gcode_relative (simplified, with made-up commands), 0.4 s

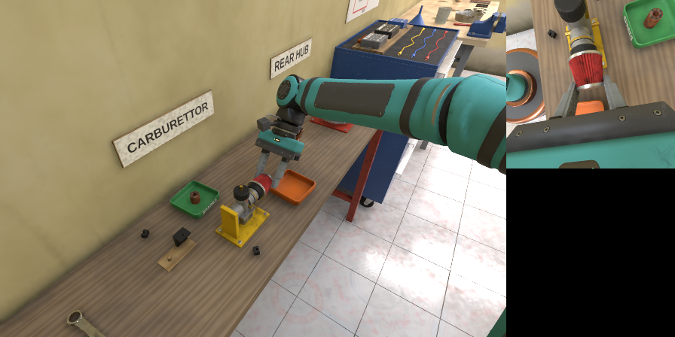R 585 253 73, -36 45 -82, 78 63 0, 42. Camera 72 421 563, 74 -19 -64, -26 -97 -1

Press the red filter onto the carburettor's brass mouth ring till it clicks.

G91 G1 X-6.3 Y7.5 Z-0.6 A0.0 B0.0 C0.0 S31.9
